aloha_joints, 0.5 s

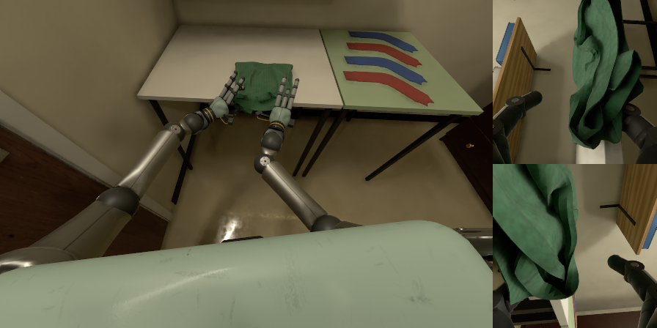R joints 14 6 -33 93 58 -14 -3, 695 -237 783, 90 -43 3, -3 1 100, 71, tips 0 -45 145, 23 102 129, 0 43 146, -23 101 130. L joints 37 17 -39 71 -26 14 31, 727 -54 786, 54 -84 2, 3 0 -100, 70, tips 0 45 145, 23 -102 129, 0 -43 147, -23 -101 131. Torso joints 546. Base. Head -6 59. Camera 122 -7 1257, 51 -6 -86, -11 -99 0
[0.652, 0.302, -0.686, 1.243, -0.446, 0.250, 0.537, 0.56, 0.000, 0.045, 0.145, 0.023, -0.102, 0.129, 0.000, -0.043, 0.147, -0.023, -0.101, 0.131, 0.237, 0.102, -0.576, 1.625, 1.021, -0.253, -0.053, 0.56, 0.000, -0.045, 0.145, 0.023, 0.102, 0.129, 0.000, 0.043, 0.146, -0.023, 0.101, 0.130, 0.546, 0.000, 0.000, 0.000, -0.110, 1.026]

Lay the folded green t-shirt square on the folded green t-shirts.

[0.659, 0.313, -0.672, 1.283, -0.464, 0.203, 0.574, 0.55, 0.000, 0.045, 0.145, 0.023, -0.103, 0.128, 0.000, -0.043, 0.147, -0.023, -0.104, 0.128, 0.248, 0.097, -0.568, 1.660, 1.025, -0.296, -0.092, 0.56, 0.000, -0.045, 0.145, 0.023, 0.102, 0.130, 0.000, 0.043, 0.146, -0.023, 0.103, 0.129, 0.546, 0.000, 0.000, 0.000, -0.110, 1.026]
